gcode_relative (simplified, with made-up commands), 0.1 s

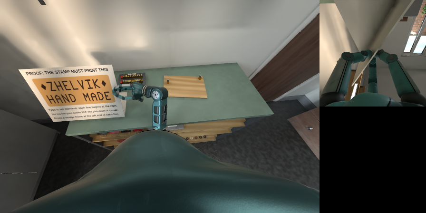R 474 188 150, 3 100 0, -86 3 50, 0, tips 0 -11 151, 5 3 153, -5 3 153. Base. Camera 97 -7 599, 50 -5 -86, -11 -99 0

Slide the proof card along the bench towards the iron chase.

G91 G1 X-0.2 Y-4.2 Z0.0 A0.0 B0.0 C0.0 S22.1
